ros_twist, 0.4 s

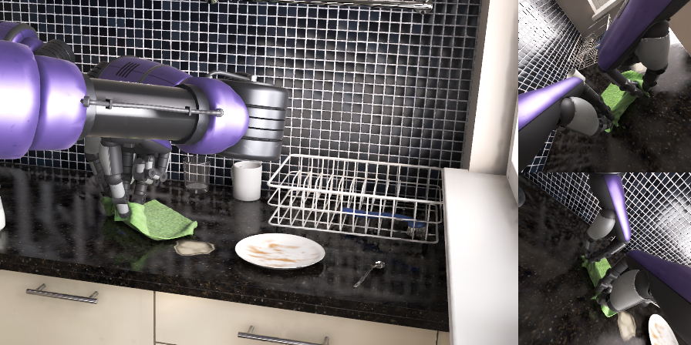R 567 311 80, 1 1 -100, 75 66 1, 0, tips 25 68 218, 43 90 220, 12 95 220, -18 75 98, -39 74 89. L 580 462 79, -8 2 -100, -96 28 8, 0, tips 26 -77 216, 42 -89 219, 11 -99 220, -18 -75 98, -39 -73 89. Camera -12 -1170 614, 52 81 -27, 85 -53 4

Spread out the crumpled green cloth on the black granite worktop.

right_twist: {linear: {x: -0.088, y: 0.008, z: -0.072}, angular: {x: -0.01, y: 0.01, z: -0.02}}
right_gripper: {position: 0.000}
right_thumb: {thumb_x: 0.000, thumb_y: 0.000, thumb_z: 0.000}
right_index: {index_x: 0.000, index_y: 0.000, index_z: 0.000}
right_middle: {middle_x: 0.000, middle_y: 0.000, middle_z: 0.000}
right_ring: {ring_x: 0.000, ring_y: 0.000, ring_z: 0.000}
right_little: {little_x: 0.000, little_y: 0.000, little_z: 0.000}
left_twist: {linear: {x: -0.087, y: 0.008, z: -0.072}, angular: {x: -0.01, y: -0.04, z: -0.03}}
left_gripper: {position: 0.001}
left_thumb: {thumb_x: 0.000, thumb_y: 0.000, thumb_z: 0.000}
left_index: {index_x: 0.000, index_y: 0.000, index_z: 0.000}
left_middle: {middle_x: 0.000, middle_y: 0.000, middle_z: 0.000}
left_ring: {ring_x: 0.000, ring_y: 0.000, ring_z: 0.000}
left_little: {little_x: 0.000, little_y: 0.000, little_z: 0.000}
